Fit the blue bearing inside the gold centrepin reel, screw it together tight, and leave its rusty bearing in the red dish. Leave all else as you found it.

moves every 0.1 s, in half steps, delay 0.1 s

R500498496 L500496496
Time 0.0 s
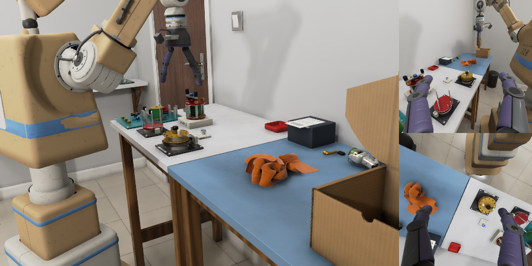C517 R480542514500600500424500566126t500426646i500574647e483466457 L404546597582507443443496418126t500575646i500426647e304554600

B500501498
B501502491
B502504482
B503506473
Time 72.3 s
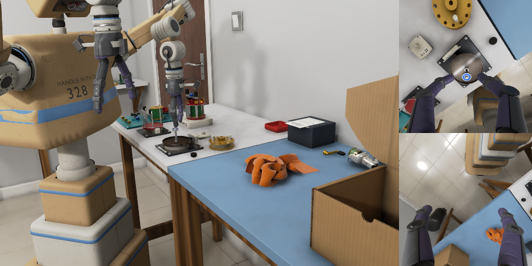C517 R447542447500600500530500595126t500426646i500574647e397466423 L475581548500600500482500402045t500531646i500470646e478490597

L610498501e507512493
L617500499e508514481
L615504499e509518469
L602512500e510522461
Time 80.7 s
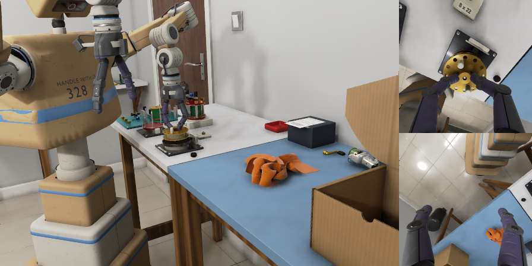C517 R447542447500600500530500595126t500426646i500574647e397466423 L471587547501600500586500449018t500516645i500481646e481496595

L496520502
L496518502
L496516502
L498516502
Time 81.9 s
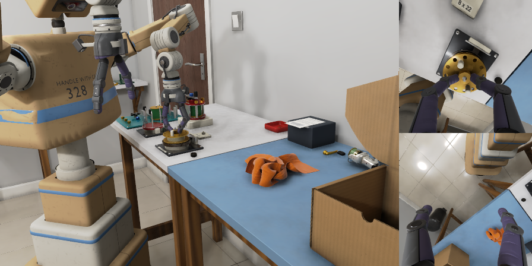C517 R447542447500600500530500595126t500426646i500574647e397466423 L471590547501600500586499449018t500516645i500481645e482498595

L496504502500496502500t500501500i500501500
L496498502500494500500t500502500i500498500
L496494502500496500500t500504500i500497500
L496484502t500510500i500492500e494486499
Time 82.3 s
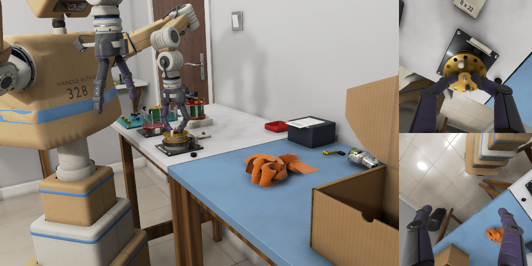C517 R448542447500600500530500595126t500426646i500574647e397466423 L471589547500600500588500452023t500519645i500479646e482498595

L498474500t500512501i500490501
L503460492500488500500t500508501i500494501
L512454479500472500500
L526468456500440500500e489478465
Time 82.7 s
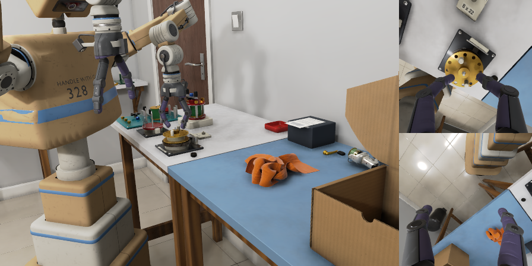C517 R447542447500600500530500595126t500426646i500574647e396466423 L472584546500600500590500457042t500530646i500471646e480494595

L540486436500410500500e492488441
L547498426500396500500e497504431
L545506428500394498500e501520432
L538526439498392498500e506538438
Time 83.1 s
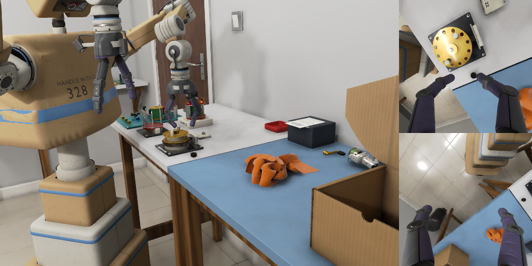C517 R448542447500600500530500595126t500426646i500574647e397466423 L480581533499600501599501517042t500530646i500471647e479491585

L529550453498394498500e507546448
L516568475498408498500e509548465
L505572492498428498500e512552479
L498556502498452498500e511542491
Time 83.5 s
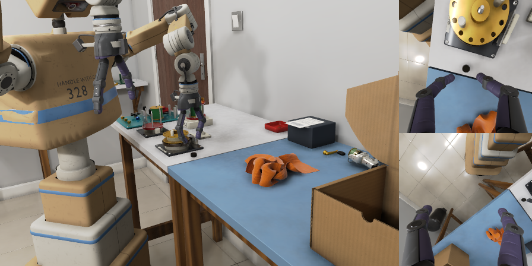C517 R448542447500600500530500595126t500426646i500574647e396466423 L486592525500600501565500576042t500530646i500471647e480499574

L498540504498468500500
L498518504
L498504502500496500500
L498498502
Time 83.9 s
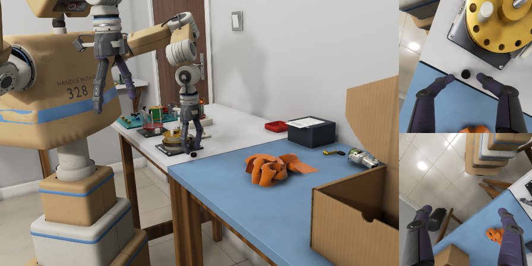C517 R447542447500600500530500595126t500426646i500574647e396466423 L486599525500600500549500587042t500530646i500471647e482506574

hold
hold
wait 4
L500504502t500495500i500505500
L502512502
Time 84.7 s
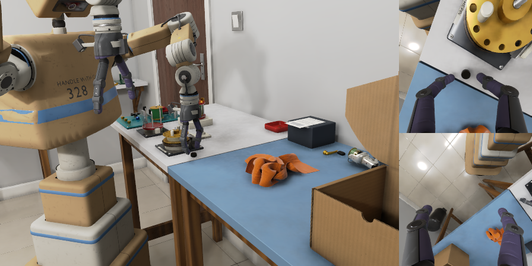C517 R447542447500600500530500595126t500426646i500574647e396466423 L486599525500600500549500587042t500530646i500471647e481506573

L502518500t500495500i500505500
L500516500t500495500i500505500
L498510502t500495500i500505500
L498504502t500495500i500505500
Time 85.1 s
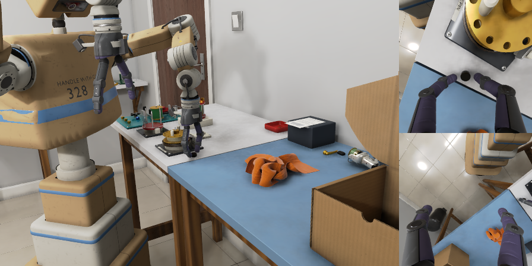C517 R448542447500600500530500595126t500426646i500574647e396466423 L486603525500600500549500587030t500524646i500476647e482508573

Lt500495500i500505500
Lt500495500i500505500
L498498502t500495500i500505500
Lt500498499i500504499
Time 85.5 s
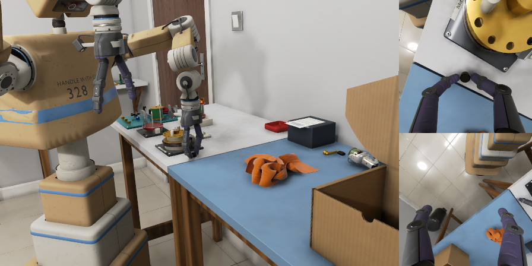C517 R447542447500600500530500595126t500426646i500574647e396466423 L486603525500600500549500587020t500518646i500481647e482509573

Lt500495497i500510496
Lt500491496i500516494
L498490502t500489496i500516494
L498478502498496498500
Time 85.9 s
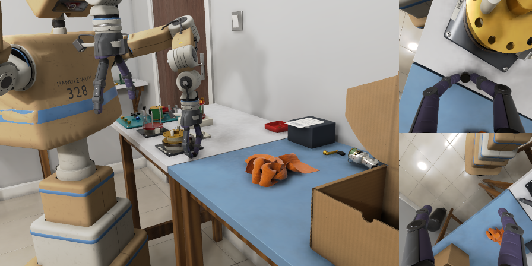C517 R447542447500600500530500595126t500426646i500574647e396466423 L486604525500600500549500587017t500517646i500483646e482509573

L498458502498484498500t500489496i500515494
L498440504500470500500
L497416506500452502500e487448511
L493404513500438502500e480430516
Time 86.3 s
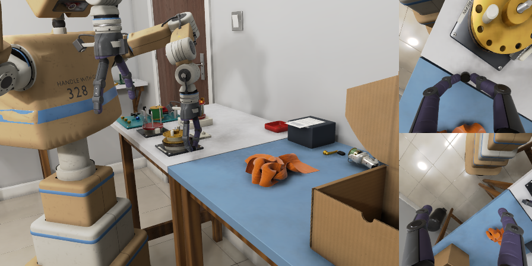C517 R447542447500600500530500595126t500426646i500574647e396466423 L486596525501600500540500592016t500517646i500484646e481505574

L474416536500420500500e482432536
L458446560500408500500e488448557
L446474581500402502500e495470572
L443492589500406502500e503490577
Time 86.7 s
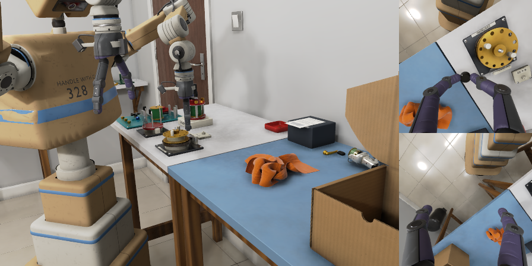C517 R447542447500600500530500595126t500426646i500574647e396466423 L482580531501600499487501599016t500517646i500484646e478492582

L448504575500424502500e506504563
L460510558502442502500
L477516534502464502500
L489518513
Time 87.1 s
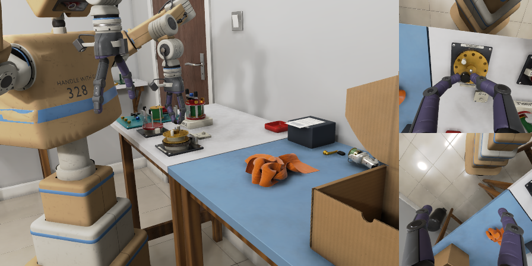C517 R447542448500600500530500595126t500426646i500574647e397466423 L472581546501600499437501577016t500517646i500484646e479490596

L496512504
hold
hold
hold
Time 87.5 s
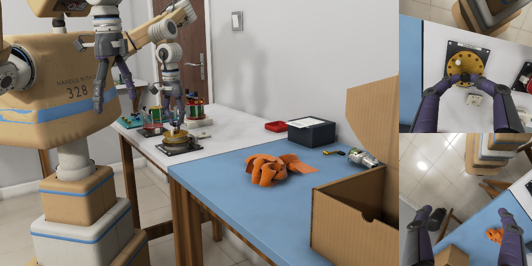C517 R448542447500600500530500595126t500426646i500574647e397466423 L471583548500600500432500573016t500517646i500484646e480492597

L498498500500490500500t500485494i500521491
L498500500500482500500t500484493i500522490
L498504500500484500500i500523489
L498506500t500487495i500519491
L500508500
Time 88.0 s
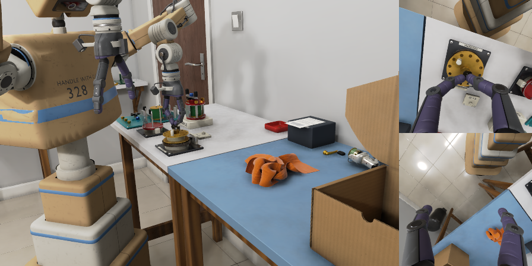C517 R447542447500600500530500595126t500426646i500574647e397466423 L471584548500600500426500567000t500509643i500492643e480493596

L500510500
L500512500t500494498i500508497
L500514500500502500500t500498500i500502500
L500514500500510500500t500500501i500499501
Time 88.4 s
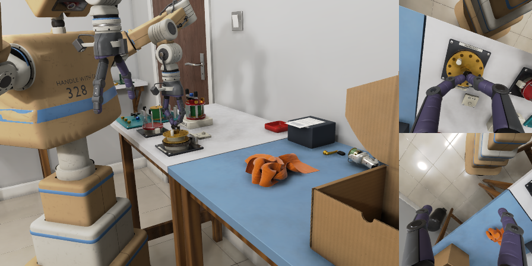C517 R447542447500600500530500595126t500426646i500574647e397466423 L471584548500600500425500567000t500510643i500493643e480493596

L500514500500522500500
L498514502500538500500
L498510502498554500500
L498508500498574500500i500504499e498500496
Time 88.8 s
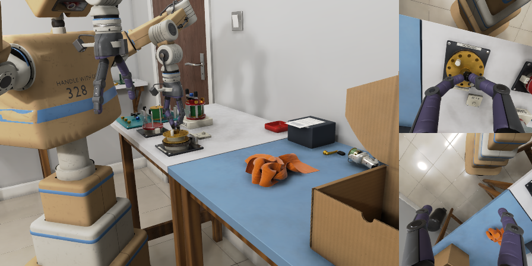C517 R447542447500600500530500595126t500426646i500574647e397466423 L471585548500600501436499576009t500514645i500489644e480494596

L500502496498590500500e496494496
L500502496498608498500
L500502496498620500500i500503499
L498502496498626500500
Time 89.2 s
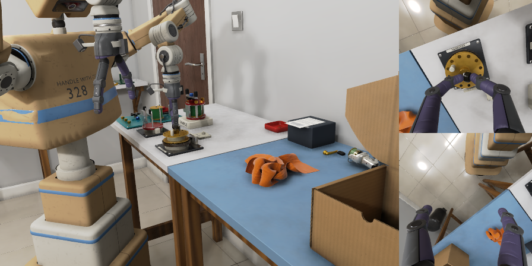C517 R448542448500600500530500595126t500426646i500574647e397466423 L471585548500600500490500600010t500516646i500489644e480493596

L498502496500624500500e499494494
L496502496498628500500
L496502496498624500500
L494502497498626500500e496496496
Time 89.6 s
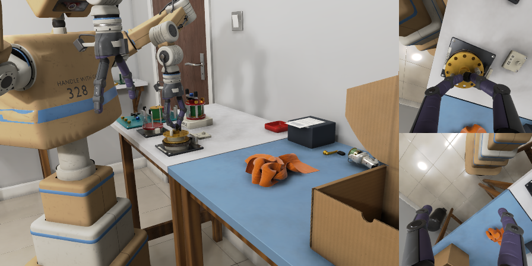C517 R448542448500600500530500595126t500426646i500574647e397466423 L471585548500600501570499571010t500516646i500489645e479491595

L494502497500628500500
L492502497500626500500
L492502499500626502500e498496496
L492502501500628502500e496494496
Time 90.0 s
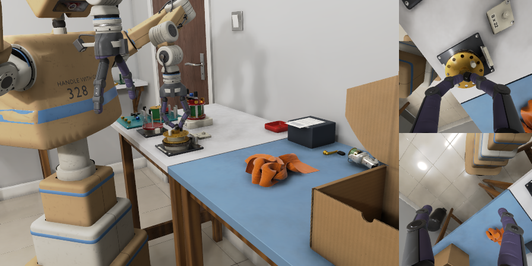C517 R448542447500600500530500595126t500426646i500574647e396466423 L472585548501600500600499493011t500516646i500489644e478490595

L494502503500628502500e496496496
L494504503500626500500
L494504503502626500500
L495502506502628500500
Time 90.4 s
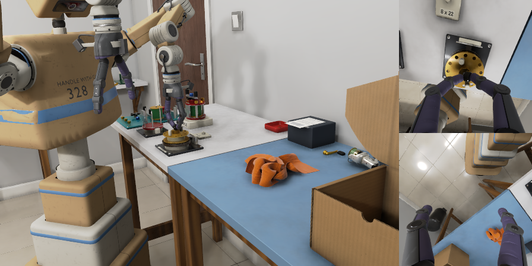C517 R447542447500600500530500595126t500426646i500574647e396466423 L471585547500600499558499419011t500516646i500489644e477488595

L497502506502626500500t500493498e498496498
L497504506500628502500
L497504506500624500500
L499502506500624500500e496494496
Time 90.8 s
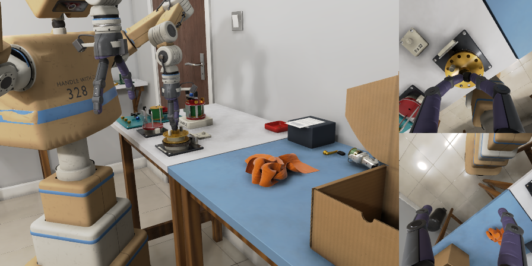C517 R447542447500600500530500595126t500426646i500574647e396466423 L471585547500600500473500404011t500516646i500489645e477487594

L499502506502624500500
L499504506502624500500
L501504506500622500500
L501502506500612500500e496494496
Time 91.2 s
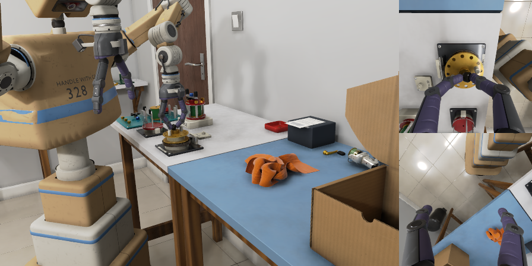C517 R447542447500600500530500595126t500426646i500574647e397466423 L470585547500600500409500459011t500516646i500488645e476486593

L501502506500600498500
L502502504500574498500
L502504502500548500500
L504502502500526500500
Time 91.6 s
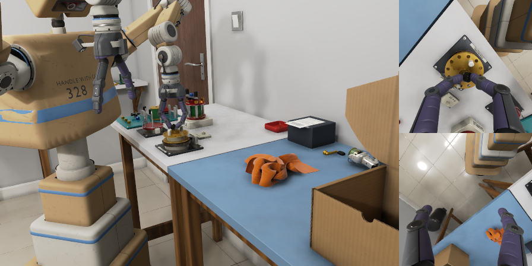C517 R447542447500600500530500595126t500426646i500574647e397466423 L470585548500600500403500525011t500516646i500488645e475485593

hold
hold
hold
L502502498
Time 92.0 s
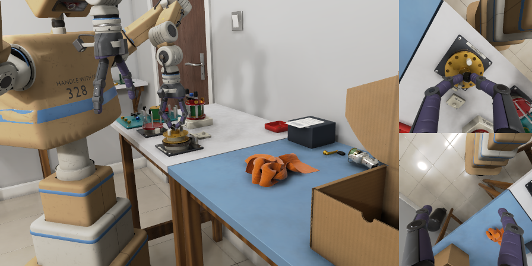C517 R447542447500600500530500595126t500426646i500574647e397466423 L470585548499600500407499536011t500516646i500488645e475485593

L498498502500500500500
hold
hold
hold
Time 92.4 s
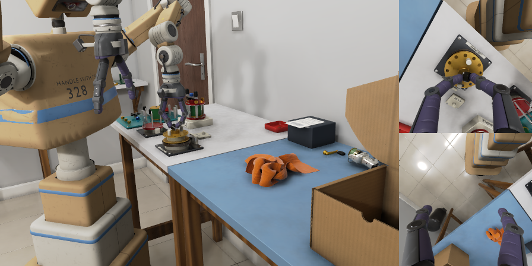C517 R448542447500600500530500595126t500426646i500574647e397466423 L470585548499600501407499536011t500515646i500488645e475484593

L498498502500500500500
hold
hold
hold
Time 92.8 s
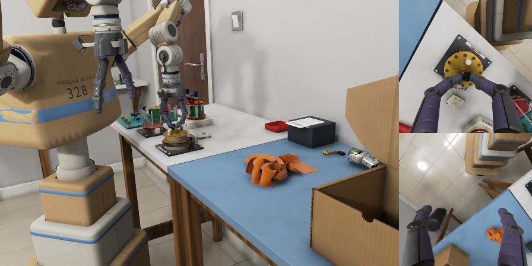C517 R447542447500600500530500595126t500426646i500574647e397466423 L470585548499600501407498536010t500515646i500488645e475484593

L498498502
hold
hold
hold
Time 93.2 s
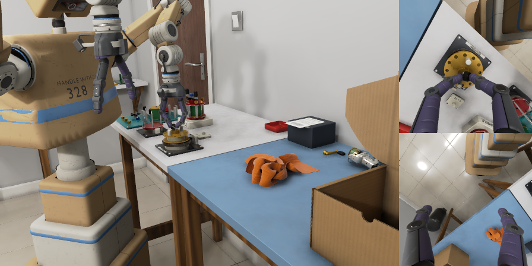C517 R447542447500600500530500595126t500426646i500574647e397466423 L470585548499600501407498536010t500514646i500488645e475484594

hold
L500502498500498498500t500497499i500503499
L504504496498496496500t500499500i500501500
L504500496498492498500t500502500i500498500
L502496498498484498500t500503500i500495500
